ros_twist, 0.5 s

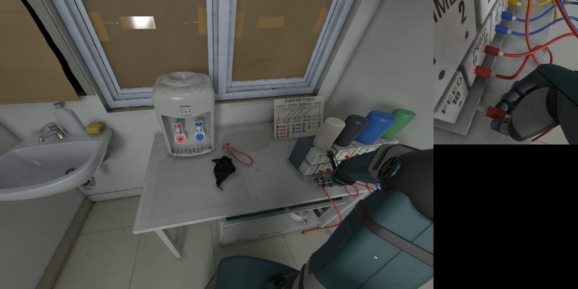R 520 -216 791, 29 42 -86, 23 -90 -37, 7, tips 15 37 124, 21 60 125, 3 56 126. Base. Camera 22 190 1397, 73 15 -66, 20 -98 0

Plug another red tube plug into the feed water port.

twist: {linear: {x: 0.000, y: 0.000, z: 0.000}, angular: {x: 0.00, y: 0.00, z: 0.00}}
gripper: {position: 0.000}
thumb: {thumb_x: 0.000, thumb_y: 0.000, thumb_z: 0.000}
index: {index_x: 0.000, index_y: 0.000, index_z: 0.000}
middle: {middle_x: 0.000, middle_y: 0.000, middle_z: 0.000}
cmd_vel: {linear: {x: 0.000, y: 0.000}, angular: {z: 0.000}}
